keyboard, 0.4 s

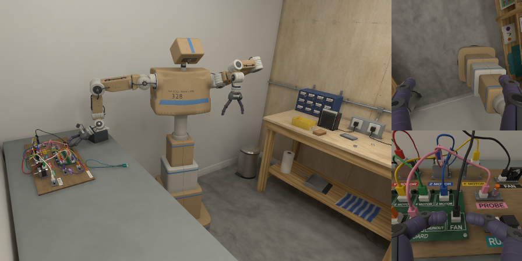R -786 763 1480, -74 46 -49, -55 0 84, 25, tips 0 -21 130, 0 21 131. L 281 519 1605, 0 100 0, -94 0 -34, 126, tips 0 75 146, 0 -74 147. Base. Camera 814, 2 38 92, 100 -6 0

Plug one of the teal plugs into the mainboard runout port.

R> d7 r16 w6 x1
